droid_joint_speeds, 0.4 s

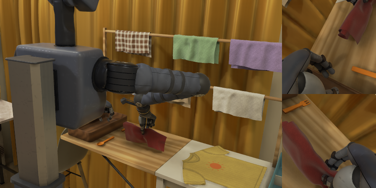R joints 81 39 -113 115 35 -65 92, 480 -117 92, -9 -1 -100, 99 7 -9, 1, tips 16 40 123, 23 56 124, 7 57 124, -10 43 56, -22 42 51. L joints 68 52 -94 109 56 -39 22, 498 137 103, 0 0 -100, -69 72 0, 26, tips 15 -26 124, 24 -67 126, 6 -68 125, -10 -40 66, -21 -39 59. Torso joints 771. Base. Camera -715 -689 680, 86 43 -28, 46 -89 4

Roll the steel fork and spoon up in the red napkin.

[-0.03, 0.03, -0.03, 0.04, -0.45, -0.05, 0.23, 1.00, 0.000, 0.000, 0.000, 0.000, 0.000, 0.000, 0.000, 0.000, 0.000, 0.000, 0.000, 0.000, 0.000, 0.000, 0.000, 0.00, 0.00, 0.00, 0.00, 0.00, 0.00, 0.00, 0.72, 0.000, 0.000, 0.000, 0.000, 0.000, 0.000, 0.000, 0.000, 0.000, 0.000, 0.000, 0.000, 0.000, 0.000, 0.000, -0.001, 0.000, 0.000, 0.000]
